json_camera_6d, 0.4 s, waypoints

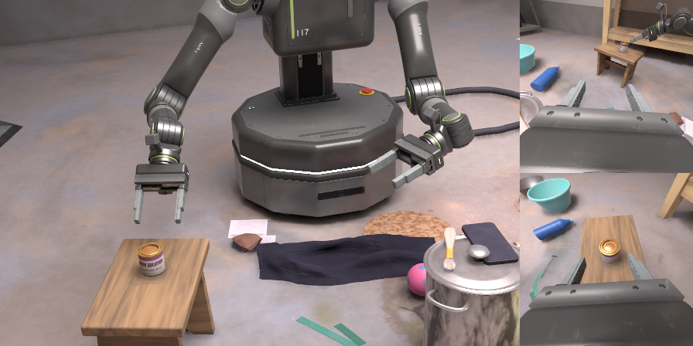R -219 95 1595, -3 88 -48, -99 2 11, 78. L 278 4 1646, -83 49 -28, -48 -36 80, 76. Camera 1121, -7 -89 -45
{"right": {"position": [-0.219, 0.095, 1.595], "rotation": [-0.101, -0.481, -0.871, -0.994, 0.019, 0.105], "gripper": 0.078}, "left": {"position": [0.278, 0.004, 1.646], "rotation": [-0.287, -0.794, -0.536, -0.483, -0.363, 0.797], "gripper": 0.076}}

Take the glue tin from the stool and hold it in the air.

{"right": {"position": [-0.228, 0.172, 1.564], "rotation": [-0.103, -0.481, -0.870, -0.994, 0.022, 0.105], "gripper": 0.066}, "left": {"position": [0.278, 0.005, 1.647], "rotation": [-0.287, -0.794, -0.536, -0.483, -0.363, 0.797], "gripper": 0.076}}
